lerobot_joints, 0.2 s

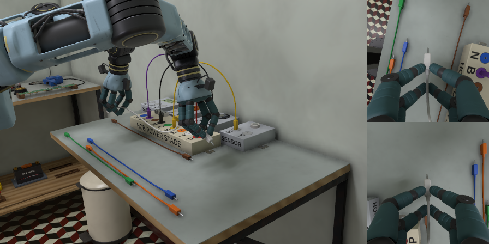R joints 111 43 -122 95 -87 86 50, 503 -284 903, -2 -29 -96, -100 5 0, 4, tips 18 -11 129, 19 10 130, -19 5 128, -19 -5 128. L joints 106 17 -111 94 -77 90 85, 441 87 906, -6 29 -95, 97 22 1, 4, tips 19 9 129, 19 -11 130, -19 -6 128, -19 4 128. Torso joints 646. Base. Camera -4 -941 1199, 54 78 -30, 81 -58 -7
{"right_j1.pos": 111.2, "right_j2.pos": 43.3, "right_j3.pos": -121.6, "right_j4.pos": 94.7, "right_j5.pos": -86.8, "right_j6.pos": 85.5, "right_j7.pos": 49.9, "right_grip.pos": 4, "right_thumb_x.pos": 18.1, "right_thumb_y.pos": -10.5, "right_thumb_z.pos": 128.9, "right_index_x.pos": 18.6, "right_index_y.pos": 10.0, "right_index_z.pos": 129.7, "right_middle_x.pos": -18.6, "right_middle_y.pos": 4.5, "right_middle_z.pos": 128.1, "right_ring_x.pos": -18.6, "right_ring_y.pos": -4.6, "right_ring_z.pos": 127.9, "left_j1.pos": 106.0, "left_j2.pos": 17.2, "left_j3.pos": -111.5, "left_j4.pos": 93.8, "left_j5.pos": -77.3, "left_j6.pos": 90.2, "left_j7.pos": 84.8, "left_grip.pos": 4, "left_thumb_x.pos": 19.3, "left_thumb_y.pos": 9.4, "left_thumb_z.pos": 129.5, "left_index_x.pos": 18.6, "left_index_y.pos": -11.1, "left_index_z.pos": 130.4, "left_middle_x.pos": -18.6, "left_middle_y.pos": -5.5, "left_middle_z.pos": 128.1, "left_ring_x.pos": -18.6, "left_ring_y.pos": 3.6, "left_ring_z.pos": 128.0, "t1.pos": 646.5, "forward.pos": 0.0, "left.pos": 0.0, "turn_left.pos": 0.0}

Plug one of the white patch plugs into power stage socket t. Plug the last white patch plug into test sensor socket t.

{"right_j1.pos": 109.0, "right_j2.pos": 46.0, "right_j3.pos": -117.7, "right_j4.pos": 87.1, "right_j5.pos": -81.2, "right_j6.pos": 81.5, "right_j7.pos": 43.7, "right_grip.pos": 0, "right_thumb_x.pos": 18.2, "right_thumb_y.pos": 17.3, "right_thumb_z.pos": 111.1, "right_index_x.pos": 18.6, "right_index_y.pos": -31.5, "right_index_z.pos": 94.8, "right_middle_x.pos": -18.6, "right_middle_y.pos": -31.5, "right_middle_z.pos": 95.4, "right_ring_x.pos": -18.6, "right_ring_y.pos": 31.5, "right_ring_z.pos": 95.3, "left_j1.pos": 104.5, "left_j2.pos": 18.7, "left_j3.pos": -106.9, "left_j4.pos": 94.1, "left_j5.pos": -77.8, "left_j6.pos": 84.3, "left_j7.pos": 92.2, "left_grip.pos": 0, "left_thumb_x.pos": 19.2, "left_thumb_y.pos": -19.7, "left_thumb_z.pos": 110.4, "left_index_x.pos": 18.6, "left_index_y.pos": 31.5, "left_index_z.pos": 93.5, "left_middle_x.pos": -18.6, "left_middle_y.pos": 30.6, "left_middle_z.pos": 95.5, "left_ring_x.pos": -18.6, "left_ring_y.pos": -32.4, "left_ring_z.pos": 95.4, "t1.pos": 646.8, "forward.pos": 0.2, "left.pos": 0.0, "turn_left.pos": 0.0}
